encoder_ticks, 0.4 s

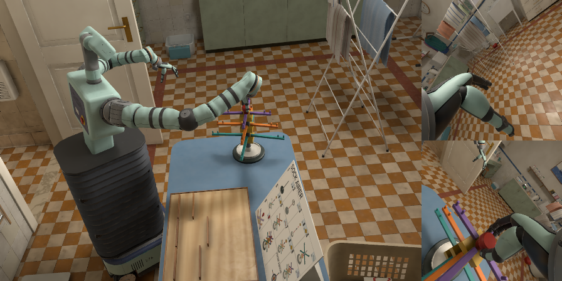R joints 73 72 -36 53 147 -114 -24, 567 -436 266, -1 0 -100, 45 89 -1, 28, tips 10 18 104, 20 59 105, 5 58 105. L joints 49 65 -32 122 80 -102 88, 505 240 150, 0 0 -100, -100 0 0, 81, tips 13 10 103, 18 -89 104, 3 -90 105. Torso joints 224. Base. Camera -259 -1679 1256, 36 71 -61, 85 -52 -10
2880,2870,1641,2654,3721,747,1773,28,10,18,104,20,59,105,5,58,105,2602,2785,1682,3435,2960,892,3048,81,13,10,103,18,-89,104,3,-90,105,224,0,0,2048

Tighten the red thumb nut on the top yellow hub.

2775,3036,1607,2998,3381,1153,2274,14,16,35,100,19,53,103,5,52,103,2603,2785,1682,3433,2960,893,3046,81,13,10,103,18,-89,104,3,-90,105,224,0,0,2048
